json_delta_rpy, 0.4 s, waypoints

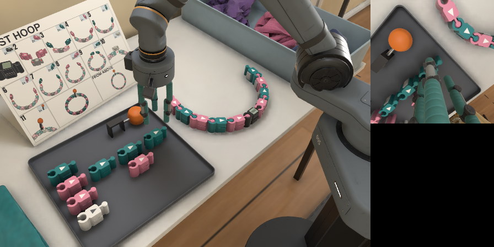R 532 -193 103, 0 -1 -100, -80 -60 1, 47. Base. Camera 493 463 766, -4 -68 -73, -100 3 3

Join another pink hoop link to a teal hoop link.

{"arm": {"position": {"x": 29.9, "y": 86.8, "z": -20.4}, "rotation": {"roll": 0.4, "pitch": -0.3, "yaw": -28.7}}, "base": {"forward": -0.2, "left": -0.2, "turn_left": 0.0}}
